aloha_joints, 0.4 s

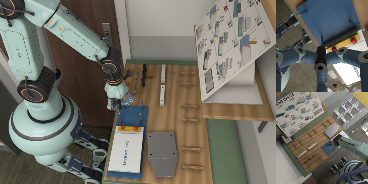R joints -2 -3 135 0 40 62, 292 10 151, 0 0 -100, 50 -87 0, 12, tips 0 -16 132, 11 7 132, -12 7 132. Torso joints 271. Base. Camera 482 -573 932, -12 64 -76, 99 11 -6
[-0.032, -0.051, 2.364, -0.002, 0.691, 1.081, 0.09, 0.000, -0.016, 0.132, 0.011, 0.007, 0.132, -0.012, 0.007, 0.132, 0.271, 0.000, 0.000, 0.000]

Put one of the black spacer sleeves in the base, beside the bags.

[-0.003, -0.040, 2.383, -0.011, 0.668, 1.060, 0.00, 0.000, -0.012, 0.129, 0.005, 0.003, 0.128, -0.005, 0.003, 0.128, 0.271, 0.000, 0.000, 0.000]
